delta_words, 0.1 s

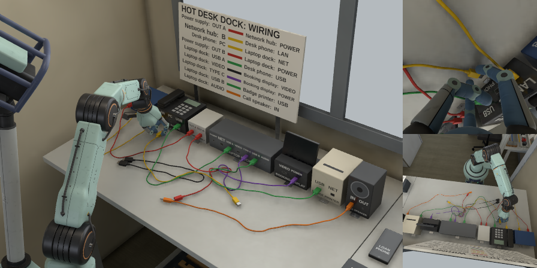R -251 1160 1648, 17 96 24, 56 -30 77, 32, tips 0 29 102, 19 10 147, -19 11 146. Base. Camera 1179, -4 58 81, 100 7 0

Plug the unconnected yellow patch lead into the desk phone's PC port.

R left 2 near 1 tipnear 2 tipleft 1 close 1t500500500i500500500m500500500 B500500500
